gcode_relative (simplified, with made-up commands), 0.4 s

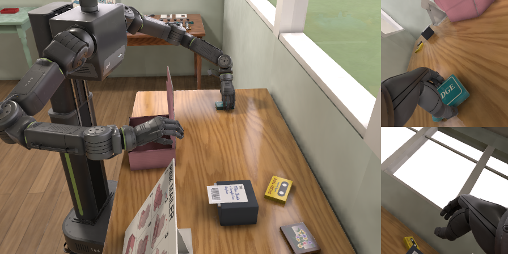R 481 -421 1059, 61 48 -63, 58 27 76, 26, tips 12 20 105, 18 58 106, 3 59 105, -10 59 102, -23 61 92. L 529 278 793, 0 0 -100, -29 96 0, 51, tips 13 -7 105, 17 -71 105, 3 -71 105, -11 -71 102, -24 -90 84. Base. Camera 705 -1156 1567, -20 82 -53, 97 23 -1

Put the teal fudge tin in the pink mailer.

T1 G91 G1 X0.0 Y0.0 Z0.0 A0.0 B0.0 C0.0 S26.3
T2 G91 G1 X0.7 Y-0.3 Z46.7 A0.0 B0.0 C0.0 S36.5
T2 M100 (thumb) -1.0 0.0 0.1
T2 M100 (little) -0.2 1.4 0.9
